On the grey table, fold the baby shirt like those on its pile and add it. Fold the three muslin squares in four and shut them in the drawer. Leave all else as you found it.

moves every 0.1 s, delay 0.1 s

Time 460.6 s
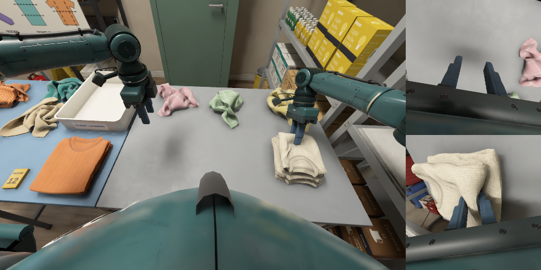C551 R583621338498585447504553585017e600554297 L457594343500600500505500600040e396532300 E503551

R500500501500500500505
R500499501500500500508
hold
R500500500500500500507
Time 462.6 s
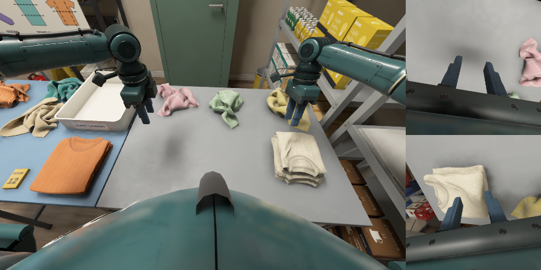C551 R571603348499597475504525597040e604544295 L457595343500600500505500600040e396532300 E503551

R468487505513500500500
R469488505513500500500
R471489504512500500500
R475491503510500500500
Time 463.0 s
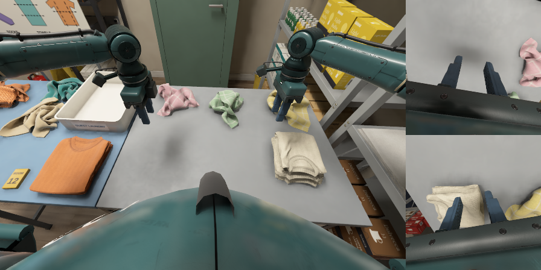C551 R559598350500600491504509600040e605542295 L457595343500600500505500600040e396532300 E503551

R479493503508500500500
R486495502505500500500
R494497501
R498499500501500500500
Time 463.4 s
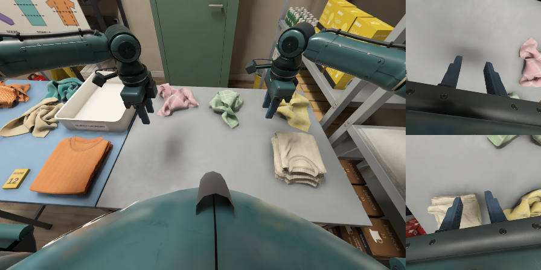C551 R553596351500600500504500600040e604541296 L457595343500600500505500600040e396532300 E503551

R500500500
hold
R501500499 L505501501
R503499496 L514504504500500498500
